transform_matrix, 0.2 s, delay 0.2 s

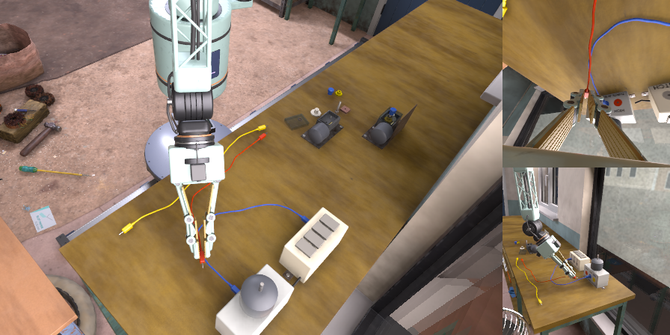R 833 -277 91, 64 -18 -75, 25 97 -1, 11. Base. Camera 1215 -423 885, -54 35 -77, 43 90 11
matrix: -0.725 0.254 0.640 0.833 0.180 0.967 -0.179 -0.277 -0.665 -0.014 -0.747 0.091; gripper: 0.011
base: 0.000 0.000 0.000

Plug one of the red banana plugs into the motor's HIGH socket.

matrix: -0.741 -0.070 0.668 0.853 -0.048 0.998 0.051 -0.245 -0.670 0.006 -0.742 0.084; gripper: 0.000
